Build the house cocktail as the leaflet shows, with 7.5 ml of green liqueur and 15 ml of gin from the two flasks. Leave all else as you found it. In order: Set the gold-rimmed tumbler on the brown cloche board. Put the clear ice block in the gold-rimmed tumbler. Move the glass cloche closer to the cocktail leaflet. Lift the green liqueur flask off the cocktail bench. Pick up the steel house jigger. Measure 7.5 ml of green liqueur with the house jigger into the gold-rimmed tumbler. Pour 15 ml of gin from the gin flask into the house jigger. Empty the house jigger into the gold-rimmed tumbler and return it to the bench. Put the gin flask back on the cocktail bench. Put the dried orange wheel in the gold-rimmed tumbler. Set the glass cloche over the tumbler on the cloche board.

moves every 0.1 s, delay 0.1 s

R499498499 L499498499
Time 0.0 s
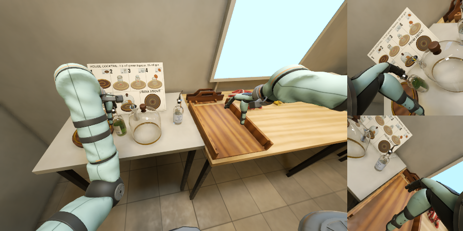C542 R564573339500600500474500596081t513490603i518589604m503590605e625524265 L444577336500600500526500403081t513510603i518411604m503410605e458592274 E485532

R499494498 L499495498e493498500
R500487497501500500500e501492500 L500487497501500500500e483491499
R500478497e502487501 L500478497e475482497
R499473497e502487503 L499473497e472476497
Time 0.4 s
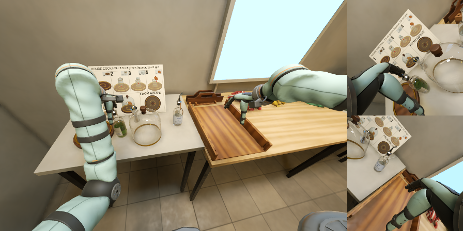C541 R564572340500600500474500596081t513490603i518589604m503590605e625526266 L443576337499600500526501404081t513510603i518411604m503410605e455594275 E485532

R499473498e502490505 L499473497e471474498
R499478499e502492505 L499477499e472475497
R500482500e502493505 L499482500e476477495
R499484501e502494506 L499485500e471477493
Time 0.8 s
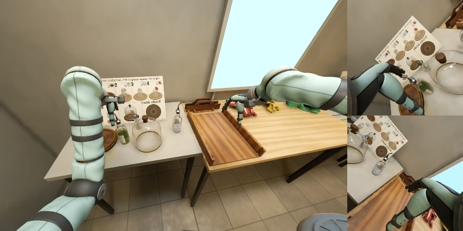C539 R562572345500600501474499596081t513490603i518589604m503590605e624531272 L442576343499600500526501404081t513510603i518411604m503410605e443593279 E485532

R499489500e501495506 L499489500e460477491
R499496499 L499497499e464484494
L498501498499500499500e481494498
hold
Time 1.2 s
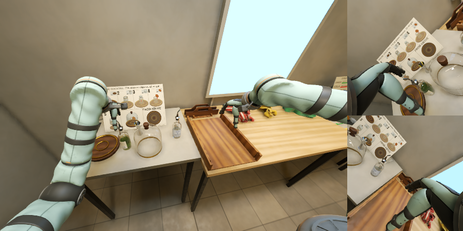C537 R561577349500600500474500596081t513490603i518589604m503590605e624535277 L441581346499600500527500404081t513510603i518411604m503410605e428592279 E485532

R500497500500500500500
hold
L500495497
R499497497 L499491497501501500500e497495503
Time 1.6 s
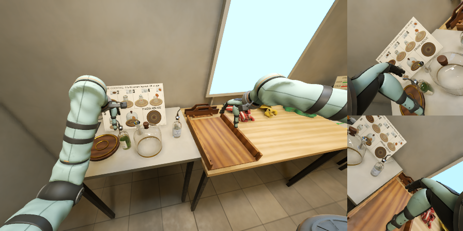C537 R562576349500600500474500596081t513490603i518589604m503590605e624535277 L441580346500600499527499404081t513510603i518411604m503410605e427591279 E485532

L496486499501502500500e491489504
L491481501500503501500e483482505
L484482495500504501500e473483500
L475491477500504501500e456492487
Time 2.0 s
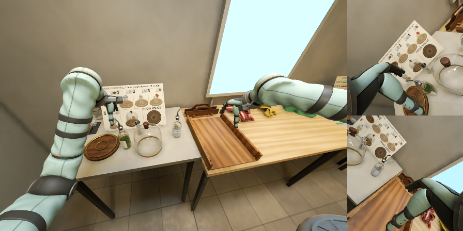C537 R562576349500600500474500596081t513490603i518589604m503590605e624535277 L438574346499600500523500403081t513510603i518411604m503410605e423586280 E485532

L471497462500503501500e440493474
L471500455500502500500e434487465
L474500455e440483461
L479500461499501499500e453482464
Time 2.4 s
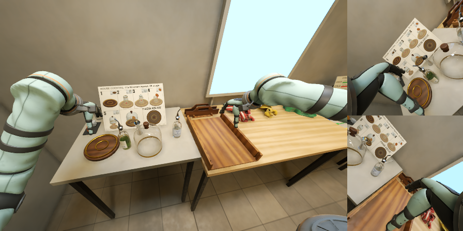C537 R562576349500600500473500596081t513490603i518589604m503590605e624535277 L427574331497600501519501402081t513510603i518411604m503410605e399582270 E485532

L485500471499502500500e467485470
L490500481
L494499489
hold
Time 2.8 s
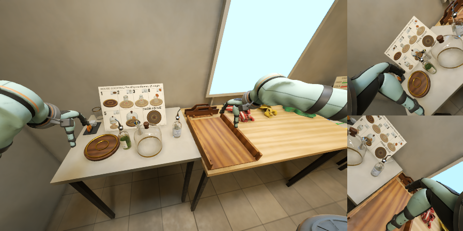C537 R562576349500600500474500596081t513490603i518589604m503590605e624535277 L421574320497600501517501402081t513510603i518411604m503410605e384576257 E485532

hold
L500498498
hold
E506502
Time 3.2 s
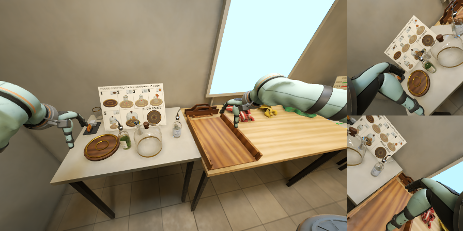C537 R562576349500600500474500596081t513490603i518589604m503590605e624535277 L420574319497600500517501402081t513510603i518411604m503410605e383576256 E485532

E527510
E557522
E583533
E593537
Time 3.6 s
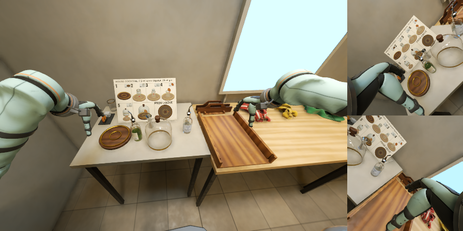C541 R579575340500600500488500599081t513490603i518589604m503590605e630534259 L435573330497600500503501400081t513510603i518411604m503410605e388575273 E493535

E580532
E550520
hold
hold
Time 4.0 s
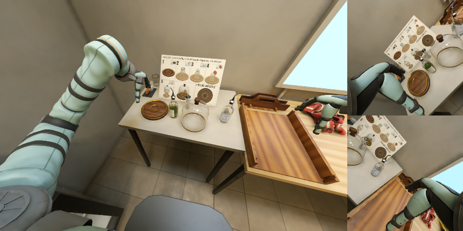C548 R609572312500600500519500598081t513490603i518589604m503590605e633531219 L470570348498600501472501404081t513510603i518411604m503410605e408572307 E512543

hold
hold
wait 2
B501501499
B505506496
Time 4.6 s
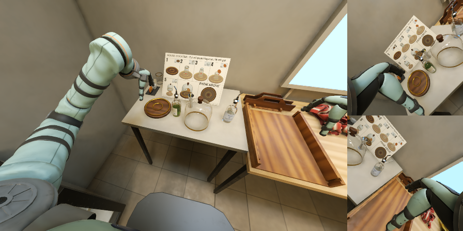C548 R611572310500600500521500598081t513490603i518589604m503590605e633531217 L472570348498600501470501405081t513510603i518411604m503410605e409572309 E513543

B514514490
B523523484
B531531478
B537537474
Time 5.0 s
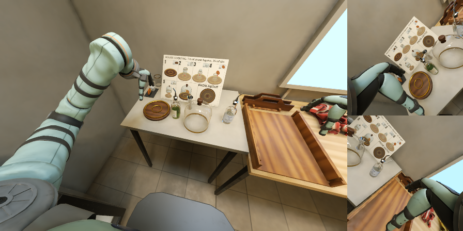C548 R610572311500600501521499598081t513490603i518589604m503590605e632532220 L471570349497600502470501405081t513510603i518411604m503410605e408573312 E512543

B541541471
B544543469
L501498498 B544543469
B541540470
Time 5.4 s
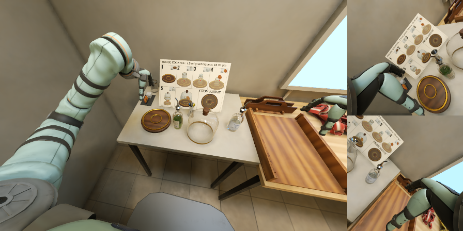C548 R611572310500600500521500598081t513490603i518589604m503590605e634531218 L472570349498600501470501405081t513510603i518411604m503410605e410572309 E513543

B536536474
B531531478
B523523484
B514514490
